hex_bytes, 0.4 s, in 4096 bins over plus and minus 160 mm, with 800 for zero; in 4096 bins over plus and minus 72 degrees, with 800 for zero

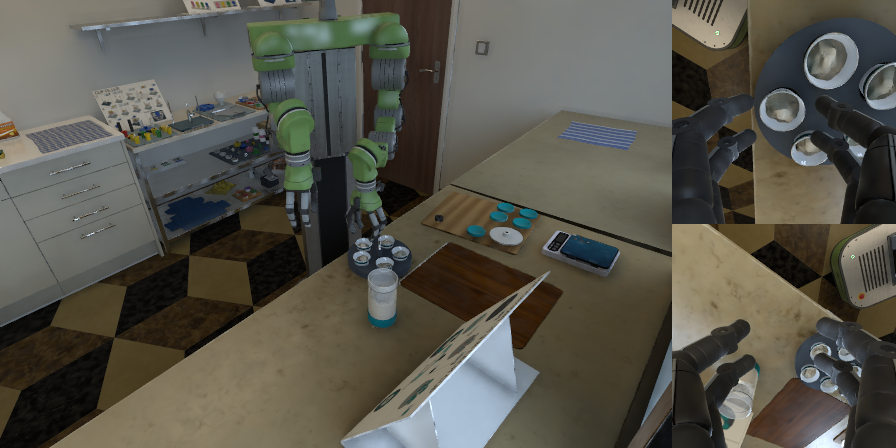R -107 525 873, 0 100 1, 16 -1 99, 57, tips 18 -37 146, 18 36 147, -18 36 147, -18 -36 147. L 62 679 1018, 0 100 -1, 74 0 -67, 52, tips 18 34 147, 18 -34 146, -18 -34 147, -18 34 147. Base. Camera 759, -2 54 84, 100 5 0

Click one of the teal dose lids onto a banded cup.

7FF8087FC8008008008C9800800800800800800800800800800800800B7AA667AC7FC8035CD8AD80081F7FF8007E37FF8007E37FF8008177FF800800800
